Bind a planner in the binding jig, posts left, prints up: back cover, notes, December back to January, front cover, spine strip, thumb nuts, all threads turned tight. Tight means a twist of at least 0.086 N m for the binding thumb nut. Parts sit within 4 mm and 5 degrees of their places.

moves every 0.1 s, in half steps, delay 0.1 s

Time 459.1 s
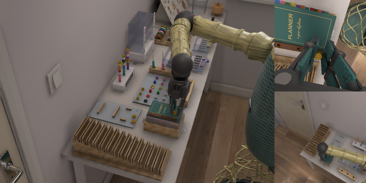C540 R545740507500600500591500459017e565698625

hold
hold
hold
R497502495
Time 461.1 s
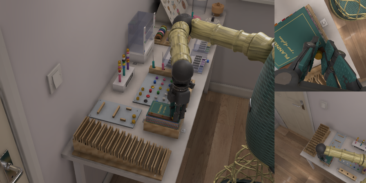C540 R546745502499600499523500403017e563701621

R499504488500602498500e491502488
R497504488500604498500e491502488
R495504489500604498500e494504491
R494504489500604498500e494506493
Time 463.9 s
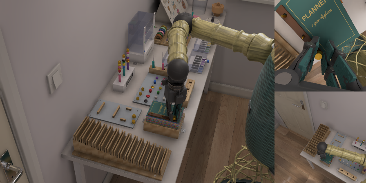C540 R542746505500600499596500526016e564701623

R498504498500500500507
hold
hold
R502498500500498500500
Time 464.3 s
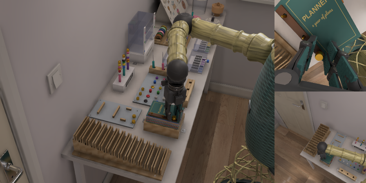C540 R542746505500600499597500526027e564701623

R501498496500478500500
R503498493500452500500e494500491
R504498491500426500500e494504493
R504498489500406500500e492504490
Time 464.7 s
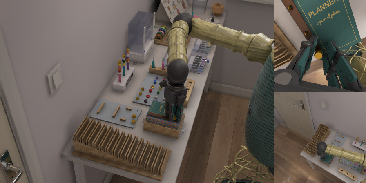C540 R542746504500600499583500556024e563701622

R502498489500396502500e492500490
R504500489500392502500e492504490
R503496493500394500500e495500495
R502500498500396500500e500504500
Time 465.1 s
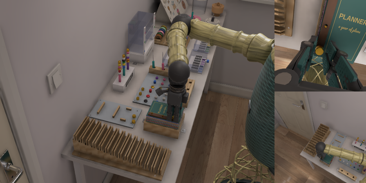C540 R543745502500600500519500598024e562701620

R500500498498398500500e500502500
R500500500498396500500e502502502
R500500500500396500500e498504500
R500498500500398502500e500500500
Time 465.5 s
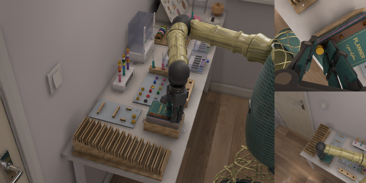C540 R543745502500600499445501584024e562701620

R502504498500398500500e498504498
R500496498500398500500e498498498
R500502500500398500500e500506502
R500498500498398502500e502500502
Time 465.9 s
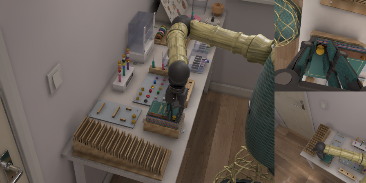C540 R543745502500600500403500523024e561702620

R502502500498396500500e503502503
R500500500500398500500e500504502
R498498500500398502500e500504500
R500500498500398502500e498502498
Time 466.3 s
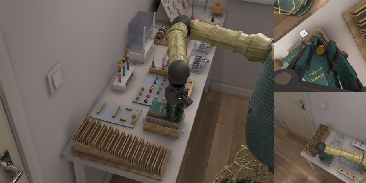C540 R543746502500600500414500449024e562703620

R502500498500398500500e498500498
R500500500500398500500e500504502
R500498500498398500500e503502503
R502500500498398500500e503502503
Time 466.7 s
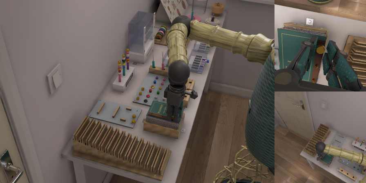C540 R543746502500600499473500404024e562703620

R500500500500398500500e500502502
R500500498500398502500e497500497
R500500498500408500500e498502498
R500500500500422500476
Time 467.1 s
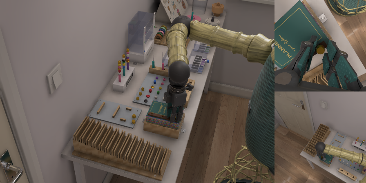C540 R543746501500600500545500411024e561704620

R500498500498450500500e502496500
R502500500500480500500
R500500500500496500500
hold
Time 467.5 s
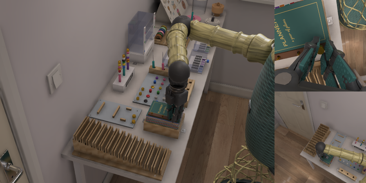C540 R543746502500600500564500423013e562703620

R500500500500522500500e500504498
R500500500500550500500
R500500500500574500500e500500498
R500502500502592500500e500504502
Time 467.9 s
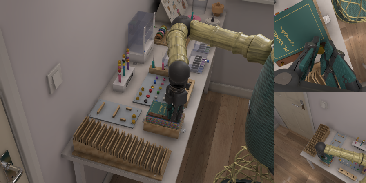C540 R543746502500600499536499407013e562703620

R500502500500600500500e502502502
R500502498500602500500e500498500
R500502500502600498500e497500497
R500502500500600498500e500500498
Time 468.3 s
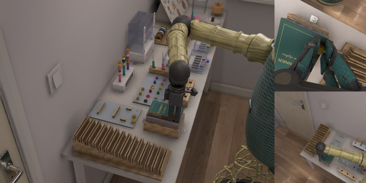C540 R543746502500600499463499407013e562703620

R500502500500602500500e502500502
R500502500502602500500e500502502
R500502500502600498500e500500500
R500502500502600498500e498500498
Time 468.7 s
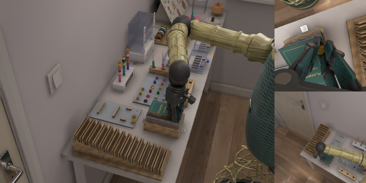C540 R543746502500600499409499458013e562703620

R500502500502602498500e498500498
R500502500500602498500e500498498
R500502500500600500500e502496500
R500502500502602498500e500498500
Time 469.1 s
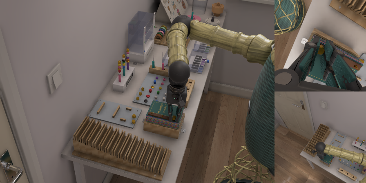C540 R543746502500600499405500531013e562703620

R500502500502602498500e500500500
R500502500500602498500e499500496
R500502500500602498500e500498498
R500502500502600498500e500502502
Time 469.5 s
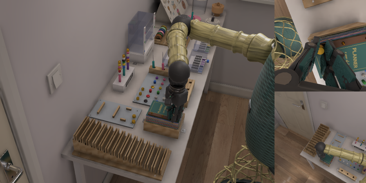C540 R543746502500600499453500588013e562702620

R500502500502600498500e500502500
R500502500500602498500e502498502
R500502500500602498500e500498498
R500502500502600498500e497498497
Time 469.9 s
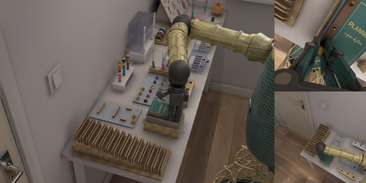C540 R543746502500600499526501597013e562702620

R500502500502602498500e500502500
R500502500500602500500e500498500
R502502500500600500500e500496498
R500502500502594498500e498500498
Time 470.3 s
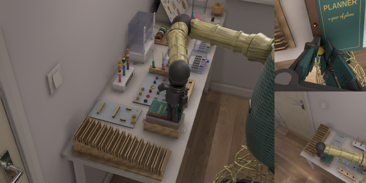C540 R543746502500600499585501552013e562702620

R500502500500582498500
R500502498500562500500e500498498
R500502498500530500500
R500502500500508500500
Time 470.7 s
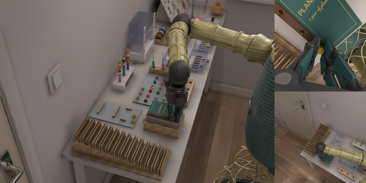C540 R543746502500600499599500510013e562701620

hold
hold
R500502500500498500511
hold
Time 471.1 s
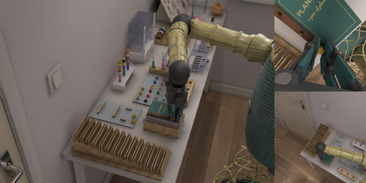C540 R543746502500600499599500510019e562701620

hold
hold
R502498498500486500500
R502498498500460500500e500504498
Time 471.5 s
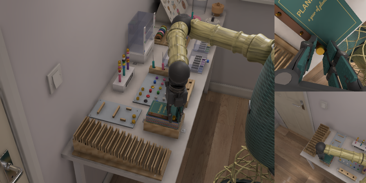C540 R543746502500600499599500514024e562701620

R500500500500434500500
R500500500500412500500e500502500
R500500500500402500500e500504500
R500498500500398500500e498504498
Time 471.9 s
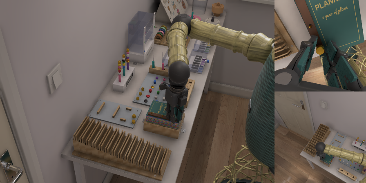C540 R543746502500600499574500568024e562702620

R500498498500398502500e497500497
R502500498500398500500e497504497
R500496500498398500500e502498502
R500502500498398500500e502504500
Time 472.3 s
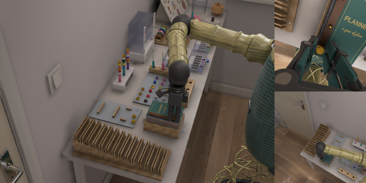C540 R543746502500600499506501600024e562702620

R500500500500400502500e500504502
R500500500500398502500e500502500
R500498498500398500500e498500498
R500500500500398500500e500504500
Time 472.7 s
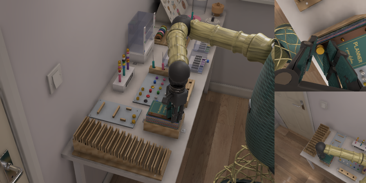C540 R543746502500600500436500577024e562702620

R500500500500398500500e500504502
R500498500500398500500e500500502
R502502498500398500500e498502498
R500498498498400502500e500498500
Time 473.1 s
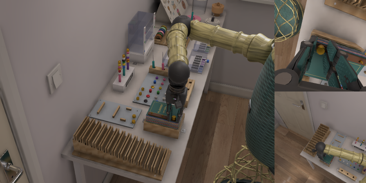C540 R543746502500600500401500512024e561703620

R500500500498400502500e502500502
R500498500500398500500e500500500
R500502500500398500500e500504498
R500500500500398500500e500506502
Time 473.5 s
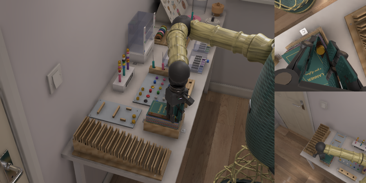C540 R543746502500600500420500440024e562703620

R500498500498398500500e502502502
R502500498498398500500e500498498
R500502498500400502500e498500498
R500500500500398502500e500506498
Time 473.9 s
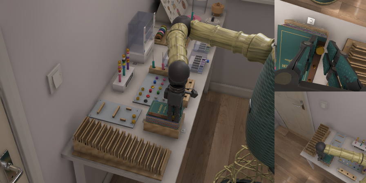C540 R543746501500600500483500401024e562704620

R500496500500398500500e500502502
R502500500500402500500e500500502
R500504500500414500500
R498500500498430500476e502500502
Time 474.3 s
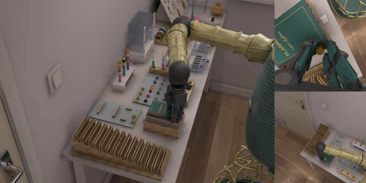C540 R543746502500600500552500414024e562703620

R500498498498460500500
R502500498500488500500
hold
R500500500500508500500
